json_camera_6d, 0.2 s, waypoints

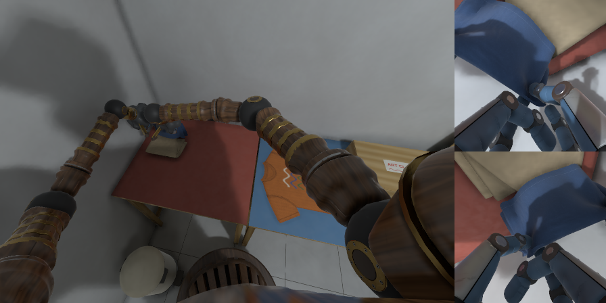R -289 -156 1019, 1 -1 100, -19 -98 -1, 4, tips 0 -9 178, -26 0 113, 3 15 180, -141 0 160. L -424 -179 1036, 12 -2 99, -28 96 6, 5, tips 0 10 179, -26 0 113, -1 -14 179, -49 0 179. Base. Camera 890, 0 -58 -81
{"right": {"position": [-0.289, -0.156, 1.019], "rotation": [-0.983, 0.185, 0.014, -0.185, -0.983, -0.010], "gripper": 0.004, "thumb": [0.000, -0.009, 0.178], "index": [-0.026, 0.000, 0.113], "middle": [0.003, 0.015, 0.180], "ring": [-0.141, 0.000, 0.160]}, "left": {"position": [-0.424, -0.179, 1.036], "rotation": [0.951, 0.287, -0.113, -0.282, 0.958, 0.056], "gripper": 0.005, "thumb": [0.000, 0.010, 0.179], "index": [-0.026, 0.000, 0.113], "middle": [-0.001, -0.014, 0.179], "ring": [-0.049, 0.000, 0.179]}, "base": [0.000, 0.000, 0.000]}

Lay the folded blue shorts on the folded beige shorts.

{"right": {"position": [-0.291, -0.138, 1.022], "rotation": [-0.981, 0.190, 0.026, -0.191, -0.981, -0.025], "gripper": 0.000, "thumb": [0.000, -0.001, 0.173], "index": [-0.025, 0.000, 0.114], "middle": [0.000, 0.001, 0.172], "ring": [-0.140, 0.000, 0.160]}, "left": {"position": [-0.427, -0.161, 1.039], "rotation": [0.952, 0.285, -0.110, -0.278, 0.957, 0.078], "gripper": 0.000, "thumb": [0.000, 0.002, 0.173], "index": [-0.026, 0.000, 0.114], "middle": [0.000, -0.001, 0.173], "ring": [-0.049, 0.000, 0.178]}, "base": [0.000, 0.000, 0.000]}
